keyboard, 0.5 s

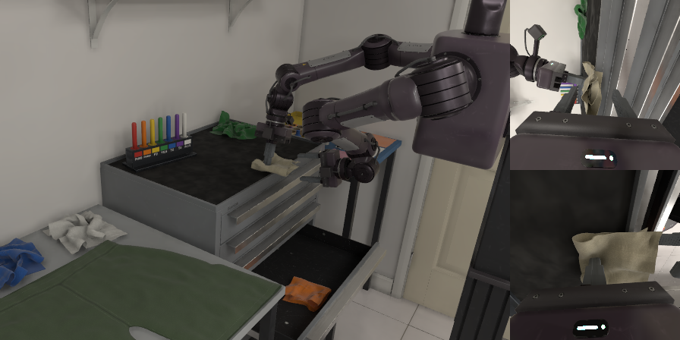R 79 568 1425, -14 96 -23, 86 0 -51, 0. L 192 563 1382, -83 23 50, 19 97 -12, 66. Base. Camera 1545, 3 39 92, 100 -7 0

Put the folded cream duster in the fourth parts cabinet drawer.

L> a30 w21
